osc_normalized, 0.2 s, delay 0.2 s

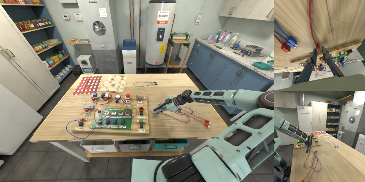R 461 12 32, 5 67 -74, -100 9 1, 21. Base. Camera 3 140 675, 73 5 -68, 6 -100 0

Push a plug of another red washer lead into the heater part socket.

[-0.003, -0.034, -0.009, 0.001, 0.006, 0.010, 0.70, 0.000, 0.000, 0.000]
